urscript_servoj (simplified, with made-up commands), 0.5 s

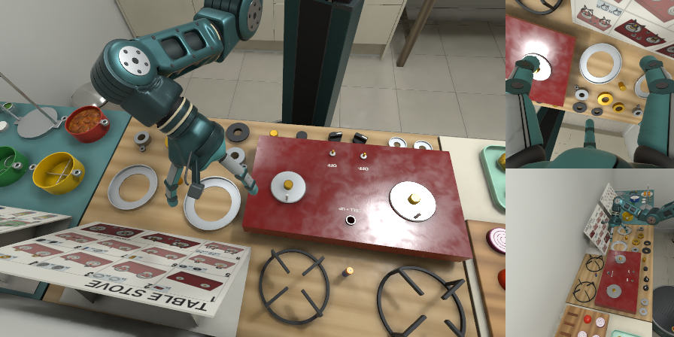R joints -6 45 65 43 -109 99, 585 124 198, 0 0 -100, 22 -98 0, 148, tips 0 -88 151, 76 44 151, -76 44 151. Torso joints 812. Base. Camera 720 365 654, -36 -34 -87, -58 81 -8
servoj([-0.1066, 0.7875, 1.1362, 0.7473, -1.9105, 1.7262])
rq_move(0)
set_thumb([0.000, -0.088, 0.151])
set_index([0.076, 0.044, 0.151])
set_middle([-0.076, 0.044, 0.151])
set_torso([0.812])
set_base([0.000, 0.000, 0.0000])

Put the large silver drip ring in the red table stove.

servoj([-0.1126, 0.7876, 1.1353, 0.7445, -1.9061, 1.7290])
set_base([0.000, 0.000, -0.1013])
